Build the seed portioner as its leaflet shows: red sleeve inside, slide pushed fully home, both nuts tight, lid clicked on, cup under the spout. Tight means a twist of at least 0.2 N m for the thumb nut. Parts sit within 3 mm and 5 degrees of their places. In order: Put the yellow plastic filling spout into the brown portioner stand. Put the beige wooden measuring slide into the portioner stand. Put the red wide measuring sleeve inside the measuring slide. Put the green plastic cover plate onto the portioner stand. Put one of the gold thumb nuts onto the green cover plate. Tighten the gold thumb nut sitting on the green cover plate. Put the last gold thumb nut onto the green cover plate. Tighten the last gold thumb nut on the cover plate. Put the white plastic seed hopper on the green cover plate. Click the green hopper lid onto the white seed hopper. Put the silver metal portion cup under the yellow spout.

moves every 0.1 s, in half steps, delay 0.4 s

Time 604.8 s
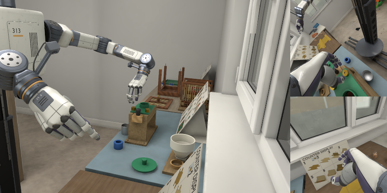C517 R471559375561571535549500413040t515509624i515585625m506544574r490540566l478539559e355516345 L491591545500600500550500587034t515478624i524429626m506429625r490460566l479461559e438526605

Li500499500
Lt500510502i500487500m501494501r500500502
Lt497530499i500472497m500480499r499496520l501502508
Lt500547489i498455488m499457491r496468545l498489534
Lt499544483i497460485m498451484r496428540l493451544
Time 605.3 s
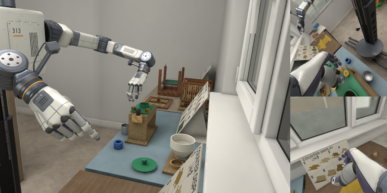C517 R471559375561571535549500413040t515509624i515585625m506544574r490540566l478539559e355516345 L491589545500600500550500587034t515478624i524429626m506429625r490460566l479461559e438526605

Lt500527485m498467487r498418515l490416514
Lt501512491i499487491m499486492r501450496l491431490
Lm499494496r502483493l498468482
Lt501502497m500497497r501491494l501493492
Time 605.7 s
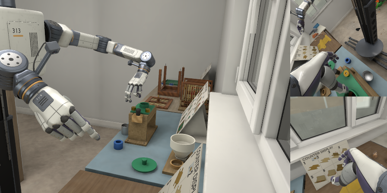C517 R471559375561571535549500413040t515509624i515585625m506544574r490540566l478539559e355516345 L491589545500600500550500587096t514517620i523390619m506395621r488443604l478458585e438526605

L504500497501494503500t500496503i500505504m500504503r500499501l502499499
L513500489503480506500t500495504i500505504
L522500480504464514500t500496504i500504504r500503503
L530500473503450520500t500497502i500501501m500501500
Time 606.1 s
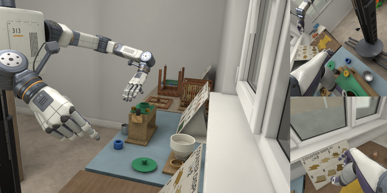C517 R471559375561571535549500413040t515509624i515585625m506544574r490540566l478539559e355516345 L491589545500600500550500587096t515536608i521371607m504371609r487376608l469380590e438526605

L535500469499440522500t500501500m500500501e516502488
L538500468497436523500t500499500i500502501
L538500471494436524500t500502499i500500501
L537502470492438523500t500499501i500501500m500501500
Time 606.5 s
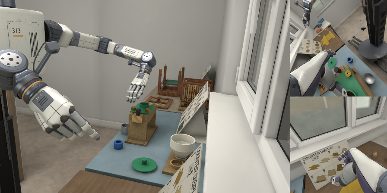C517 R471559375561571535549500413040t515509624i515585625m506544574r490540566l478539559e355516345 L493589543494600501535501594096t515531611i521375612m504376613r487375609l471380589e439527604

L537502470492438523500t500501500i500499500
L537502470490438522500t500500501i500500499
L536502471489436521500i500499500m500499500
L534502471487436520500
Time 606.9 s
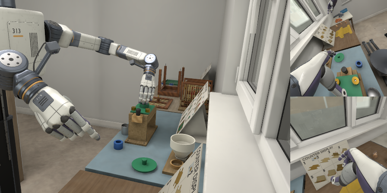C517 R471559375561571535549500413040t515509624i515585625m506544574r490540566l478539559e355516345 L500589536478597492491506599096t515531611i521376612m504375614r487375609l471380589e442528602

L533502472487436520500e494494506
L531502471483436518500t500500499i500501500
L533500472481436515500
L529502470479438514500
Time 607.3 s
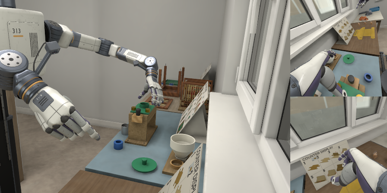C517 R471559375561571535549500413040t515509624i515585625m506544574r490540566l478539559e355516345 L507590530470592474449507586096t515531613i521376612m504376613r487375609l471380589e442530601

L529502472481440510500
L524504476483448507500
L519502481485458503500
L516502483486464504500
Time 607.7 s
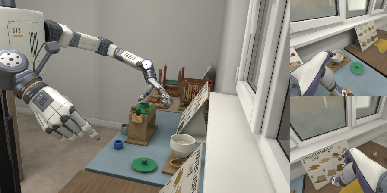C517 R471559375561571535549500413040t515509624i515585625m506544574r490540566l478539559e355516345 L514589523476584451416507554096t515531612i521376612m504375613r487375609l471380589e440529603

L514502487489468503500
L511500488490476502500e517474493
L505500487490484502500e505502496
L504500488493484501500e490532502
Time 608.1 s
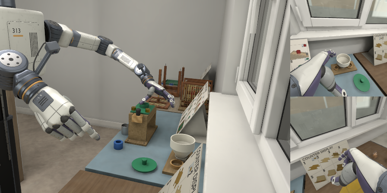C517 R471559375561571535549500413040t515509624i515585625m506544574r490540566l478539559e355516345 L519590518491576436403507522096t515531612i521376612m504375613r487375609l471380589e440528603

L506502492493484501500e483548502
L509500496493482501500e481550501
L508500493493482501500
L510502490491478500500
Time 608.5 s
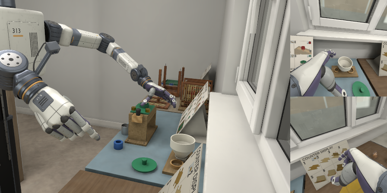C517 R471559375561571535549500413040t515509624i515585625m506544574r490540566l478539559e355516345 L521590515500572430400507507096t515531612i521376612m504375613r487375609l471380589e442524602

L517504482487468500500
L519506476483456502500
L522512471479446500500
L526520468476440498500e472624429
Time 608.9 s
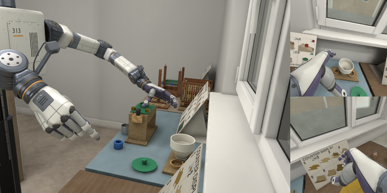C517 R471559375561571535549500413040t515509624i515585625m506544574r490540566l478539559e355516345 L523590513509568427400507494096t515531612i521376612m504375613r487375609l471380589e439533602

L528548465475438496500e470636400
L531576462479442493500e465634375
L535596455486456492500e472612365
L541588449492472494500e493572374
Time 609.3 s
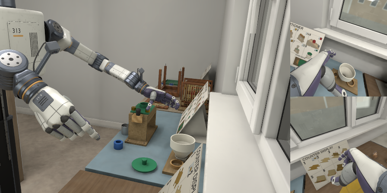C517 R471559375561571535549500413040t515509624i515585625m506544574r490540566l478539559e355516345 L528591509531559426407503463096t515531612i521376612m504375613r487375609l471380589e434551597

L541570449e508538400
L532548458498496499500e515518429
L520524475
hold
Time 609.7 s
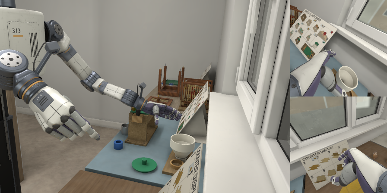C517 R471559375561571535549500413040t515509624i515585625m506544574r490540566l478539559e355516345 L536605502558548435425500433096t515531612i521376612m504375613r487375609l471380589e428576575

L502500496
hold
hold
hold
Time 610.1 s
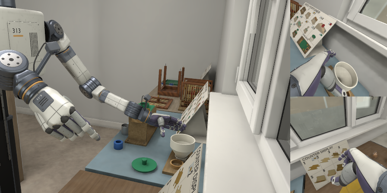C517 R471559375561571535549500413040t515509624i515585625m506544574r490540566l478539559e355516345 L541614495561547436428500431096t515531612i521376612m504375613r487375609l471380589e430582560

L515516485t500495503i500504503m500506504r500505504l501505505
L531532471
L537538465i500504504m500505504r500505504
L531532471i500503503r500503502
L518520483t500499501m500501501
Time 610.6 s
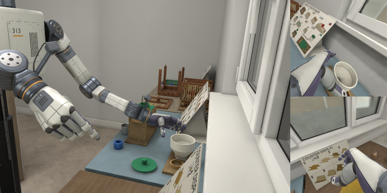C517 R471559375561571535549500413040t515509624i515585625m506544574r490540566l478539559e355516345 L542614495561547436428500431096t515531612i521376612m504375613r487375609l471380589e430582559

Lt500498501
Lt500499500i500502501m500501500
Lt500500501i500501500
Lt500500501
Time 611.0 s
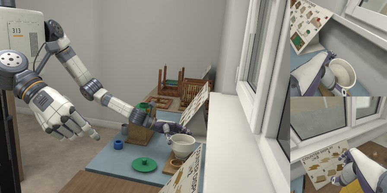C517 R471559375561571535549500413040t515509624i515585625m506544574r490540566l478539559e355516345 L548620489561547436427500431096t515526615i521381616m504381618r488381614l472385594e434582548

L500502500t500496503i500505503m500505503r500505503l500505504
L500506500t500494503i500504503
L500508500i500504503m500504503r500504503l500505504
Li500505503m500504503r500504503l500505503
